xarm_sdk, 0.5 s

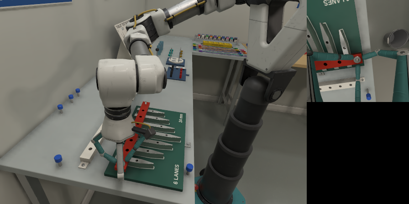R 511 70 23, 0 1 -100, 93 37 0, 29, tips 0 -20 167, 18 10 167, -18 11 167. Base. Camera 552 404 473, -30 -79 -54, -95 31 7
arm.set_servo_cartesian([510.6, 69.6, 22.6, 179.9, -0.3, 111.6])
arm.set_gripper_position(139)
arm.move_thumb(0.0, -20.3, 167.2)
arm.move_index(18.4, 10.0, 167.5)
arm.move_middle(-18.1, 10.5, 167.5)
base.move(0.0, 0.0, 0.0)

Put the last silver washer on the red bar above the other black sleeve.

arm.set_servo_cartesian([489.6, -5.1, 46.6, 180.1, 0.1, 116.4])
arm.set_gripper_position(142)
arm.move_index(18.4, 9.9, 167.3)
arm.move_middle(-18.2, 10.7, 167.4)
